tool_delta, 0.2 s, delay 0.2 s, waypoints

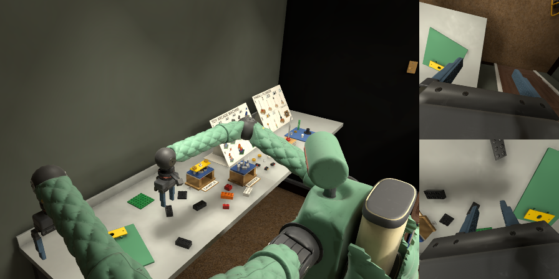R -166 862 1206, 0 100 0, -53 0 -85, 48. L -410 691 754, 0 100 0, -64 0 -77, 110. Base. Camera 1009, 1 43 90, 100 -2 0

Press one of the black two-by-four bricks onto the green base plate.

R607547579499500487500 L500499500500500500500 B500501500
